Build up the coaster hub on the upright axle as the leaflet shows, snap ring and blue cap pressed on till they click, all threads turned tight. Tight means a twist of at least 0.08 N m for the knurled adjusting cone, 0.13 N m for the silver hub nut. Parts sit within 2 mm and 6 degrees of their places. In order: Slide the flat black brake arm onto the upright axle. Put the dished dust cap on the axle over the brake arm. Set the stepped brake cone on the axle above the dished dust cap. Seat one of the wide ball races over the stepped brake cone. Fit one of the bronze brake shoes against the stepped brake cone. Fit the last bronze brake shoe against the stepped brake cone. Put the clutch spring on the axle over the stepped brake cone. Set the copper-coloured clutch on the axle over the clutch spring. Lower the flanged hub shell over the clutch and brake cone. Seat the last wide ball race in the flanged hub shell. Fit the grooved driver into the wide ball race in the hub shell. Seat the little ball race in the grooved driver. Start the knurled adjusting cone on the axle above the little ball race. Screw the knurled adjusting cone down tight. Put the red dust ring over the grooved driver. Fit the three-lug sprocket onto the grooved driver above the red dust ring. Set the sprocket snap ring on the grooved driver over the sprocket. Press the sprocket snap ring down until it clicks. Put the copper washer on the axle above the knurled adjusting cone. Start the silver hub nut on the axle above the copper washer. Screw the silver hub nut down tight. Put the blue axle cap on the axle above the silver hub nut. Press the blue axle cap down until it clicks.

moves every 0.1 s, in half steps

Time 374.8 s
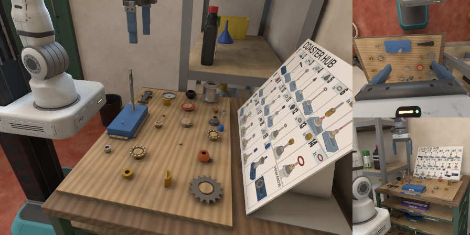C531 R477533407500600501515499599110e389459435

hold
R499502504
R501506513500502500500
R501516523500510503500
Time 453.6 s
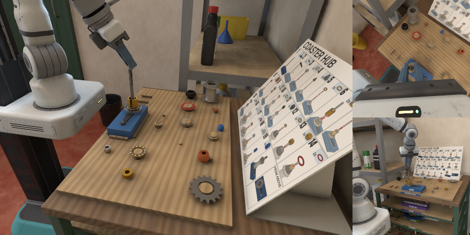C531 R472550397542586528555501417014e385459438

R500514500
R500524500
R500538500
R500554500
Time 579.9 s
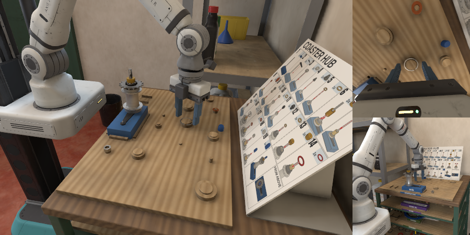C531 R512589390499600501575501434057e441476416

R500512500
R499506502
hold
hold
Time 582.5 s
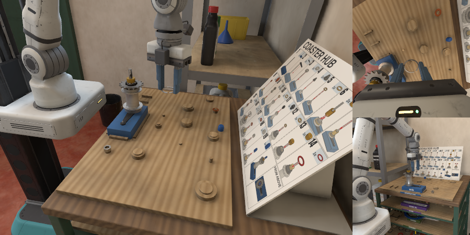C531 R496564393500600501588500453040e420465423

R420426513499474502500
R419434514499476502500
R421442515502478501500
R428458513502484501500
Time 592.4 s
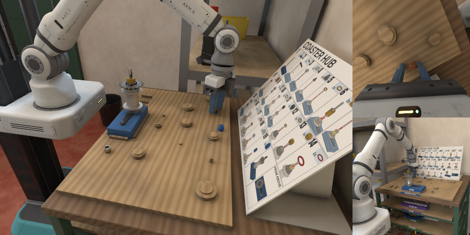C531 R537591411499600501566500575035e457487423

R500498500500500500482
hold
hold
hold
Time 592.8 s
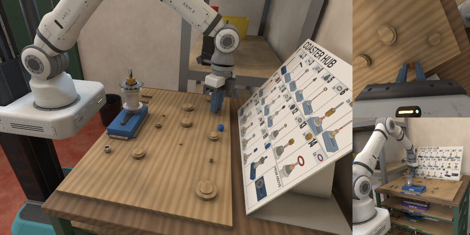C531 R537591411499600501566500575021e457487423

hold
hold
R500490500500500500496
R497480500
R487464498500498500500
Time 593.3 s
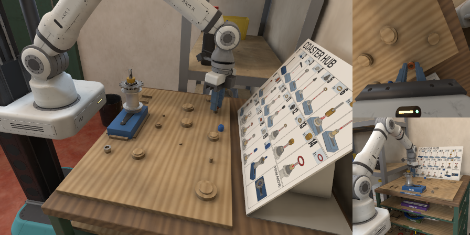C531 R537588411499600501565500576021e456486424

R475452494500496500500
R454442490500492500500
R433436487500486500500
R420434485500482500500
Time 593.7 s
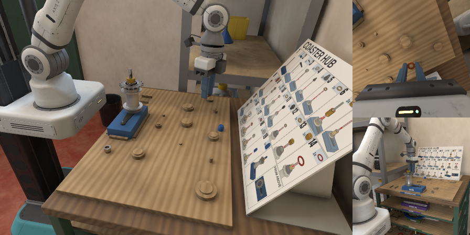C531 R526575408500600501559499581020e445477424

R414438484500480500500
R409442483500478503500
R406444481500478503500
R406448481499478502500
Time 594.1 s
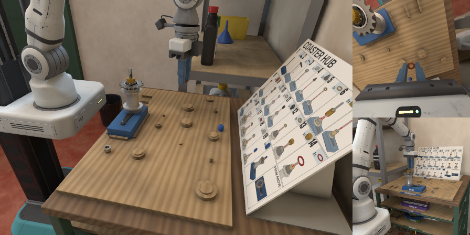C531 R506563404500600501545499589020e426467425

R403452481499480502500
R403454481500480503500
R403458481502480501500
R408464482500484500500
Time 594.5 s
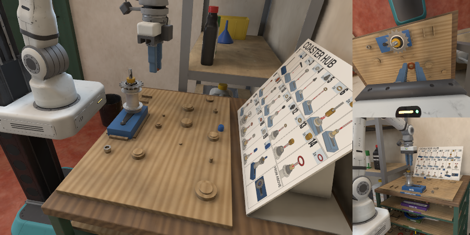C531 R485553400500600502531499595020e406461429

R415470482499490502500
R430482485499494502500
R448494488
R469504493
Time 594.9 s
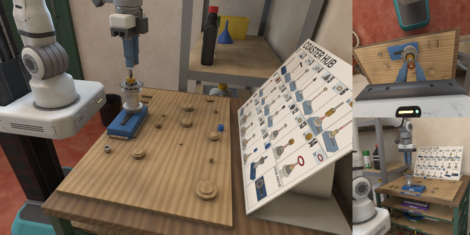C531 R471550397500600501528499596020e392459433

R487510498
R497510500
R500506500
hold
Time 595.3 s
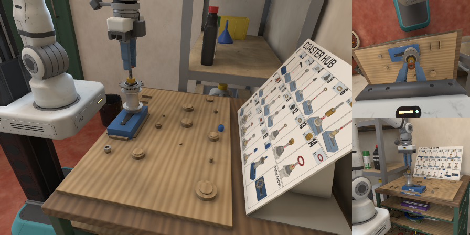C531 R470552397499600501528499596020e392459434

hold
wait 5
R500502500
R500504500
R500508500
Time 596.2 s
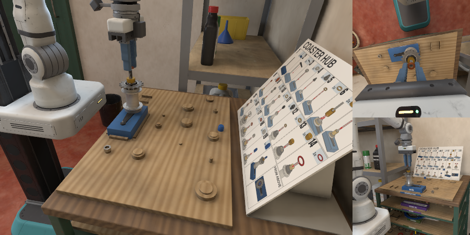C531 R470552397499600501528499596020e392459434

R500510500
R500512500
R500514500
R500518500
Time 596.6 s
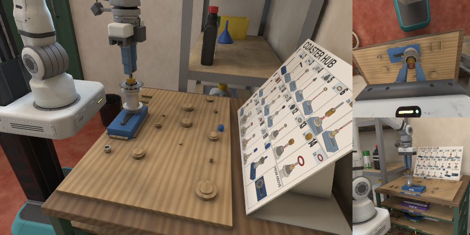C531 R470555397499600501528499596020e393459433

R500520500
R500518500
R500512500
R498506499
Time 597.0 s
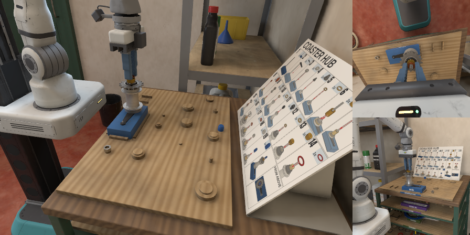C531 R470559397499600501528499596020e394459432

hold
hold
hold
R500500500500500500510
R500500500500500500509
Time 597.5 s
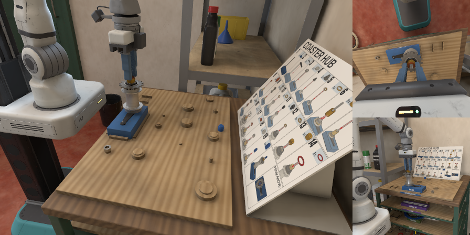C531 R470559396499600501528499596026e394459432

hold
hold
R500494500
R499482502
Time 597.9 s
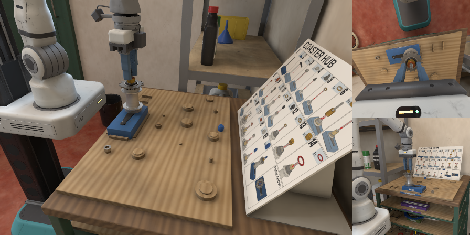C531 R470558397499600501528499596029e394459432

R498464499500496500503
R499444492500488500500
R494444477500480500500
R490462461500472500500
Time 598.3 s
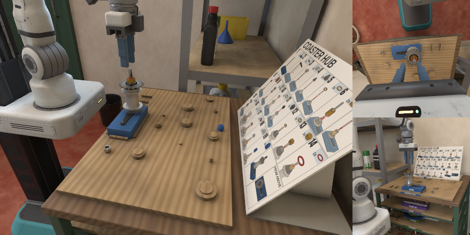C531 R469547393500600501517499599032e391459434

R490488452499466502500
R490510449499464502500
R488524450500464500500
R487530452500464500500
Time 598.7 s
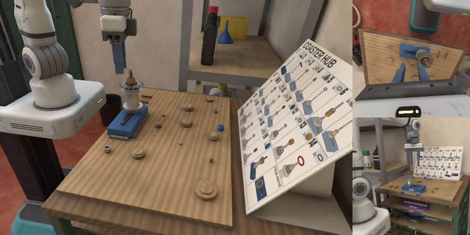C531 R467550382499600501490499599032e394459432

R491534454500464500500
R491538457500464500500
R490540459498464499500
R490540461497464500500
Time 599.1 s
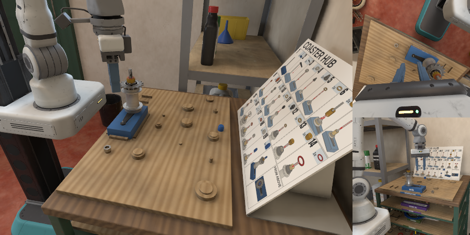C531 R465558373500600501463499593032e399460427

R492540463499464502500
R492544463500464500500
R492544463500464500500
R491544464500464500500
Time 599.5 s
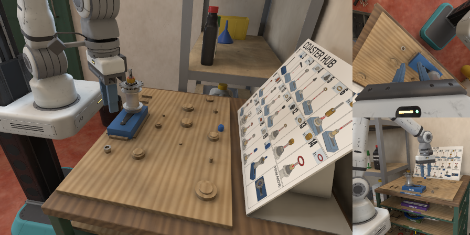C531 R463568365499600501439499579032e404461421

R492550463500468500500
R491556460500472500500
R494556464500478500500
R493550471498488499500
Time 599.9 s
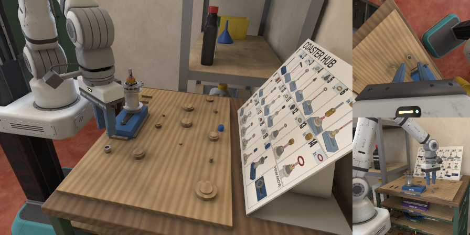C531 R461580357499600501425499566032e410464412

R495538482
R497526493
R498516499
R500508500
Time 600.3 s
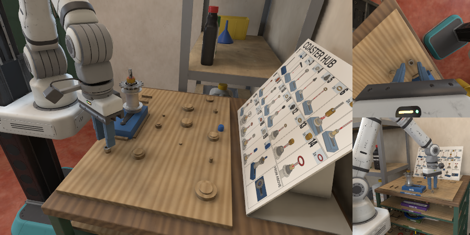C531 R461585355500600501425499566032e413466408

R500504500
hold
hold
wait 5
R500506500
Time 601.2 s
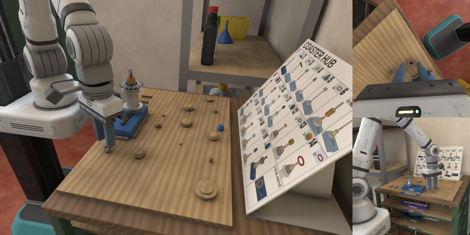C531 R461586355500600500425499566032e413466408

R500514500
R500520500
R500520500
R500518500
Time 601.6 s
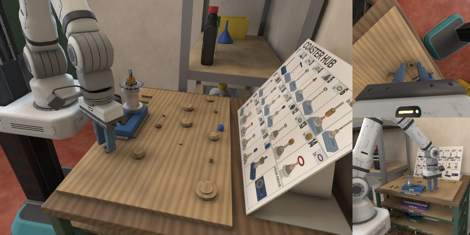C531 R461589355500600500425499566032e415467406

R500512500
R500506500
hold
hold
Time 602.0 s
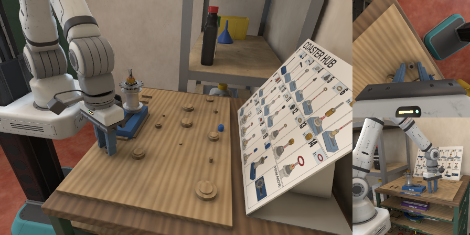C531 R461591355500600500425499566032e416467405

R500500500500498500478
hold
hold
hold
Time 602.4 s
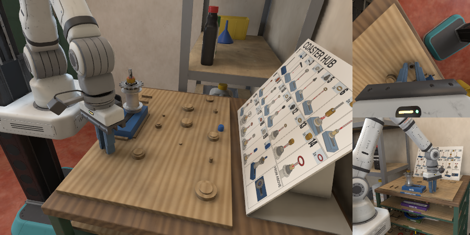C531 R461591355500600500424499565017e416467405

hold
hold
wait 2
R499490502
R500476503
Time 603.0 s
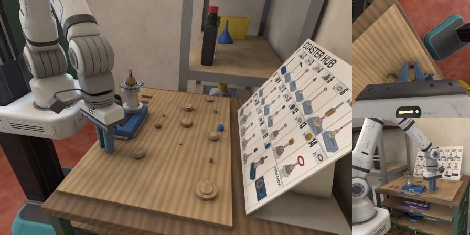C531 R461590355500600500424499565016e415467405

R502460511500498500500
R506448523500496500500
R510434541500486500500
R513424558500478500500
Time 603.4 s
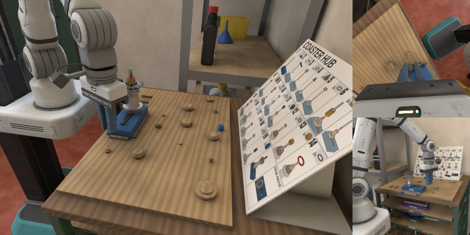C531 R463577362500600500419500559016e410464413

R514422571500474500500
R517422578502470501500
R518424579502470501500
R517428580503472500500
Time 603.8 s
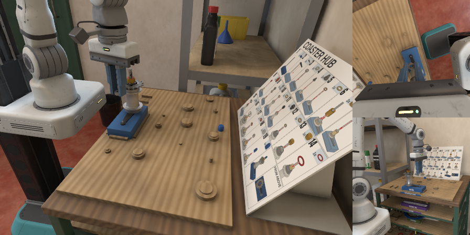C531 R466560379499600500409500541016e400460427

R518436579503474500500
R517444573500480500500
R515458562500488500500
R512474550503494500500
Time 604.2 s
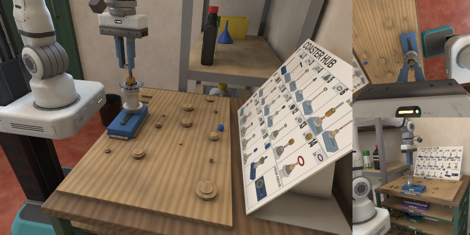C531 R469549394500600500404500528016e391459434

R508494530
R505508513
R502512504500500500500
R502508501
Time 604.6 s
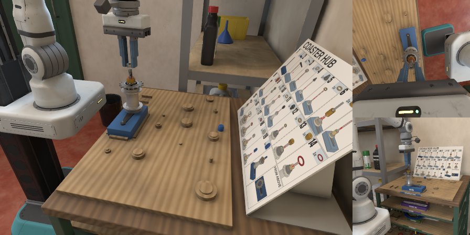C531 R470551397499600500404499528016e391459434

hold
R500500500
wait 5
R500502500
R498504499
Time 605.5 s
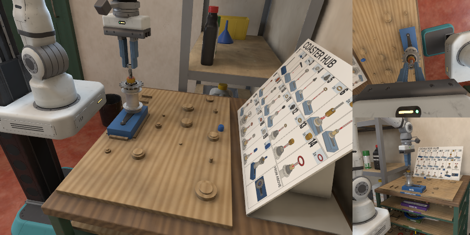C531 R470551397500600500404499528016e391459434

R498506499
R500508500
R500512500
R500514500
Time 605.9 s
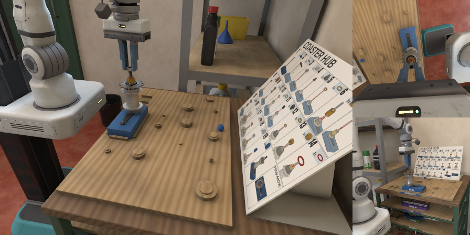C531 R470553396500600500404499528016e392459434

R500516500
R500518500
R500516500
R500512500
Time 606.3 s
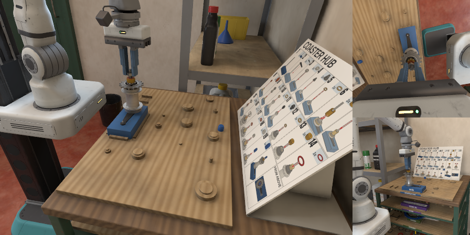C531 R470557397499600500404499528016e393459433

R500508500
hold
hold
R500502500500542500500
R500502500500584500500
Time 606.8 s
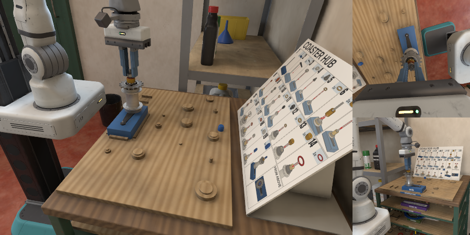C531 R470557397500600500408499539016e394459433

R500502500500600500500
R500502500500602500500
R500502500500602500500
R500502500500602500500
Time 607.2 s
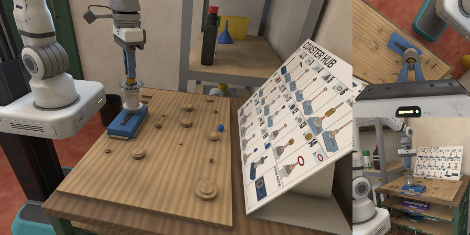C531 R470557397499600501460499592016e394459433

R500502500500604500500
R500502500500604500500
R500502500500602500500
R500502500500602500500
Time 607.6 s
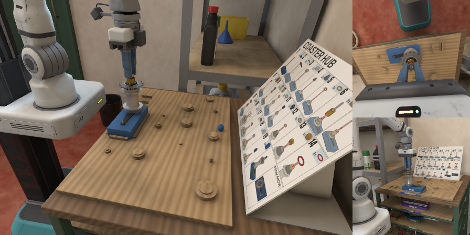C531 R470557397499600501535499594016e394459433

R500502500498602499500
R500502500498602499500
R500502500500604500500
R500502500500604500500
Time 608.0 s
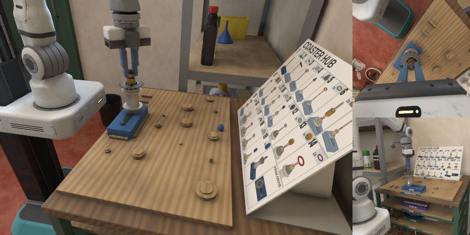C531 R470557397500600500590500543016e394459433

R500502500500602500500
R500502500500602500500
R500502500500602500500
R500502500500602500500
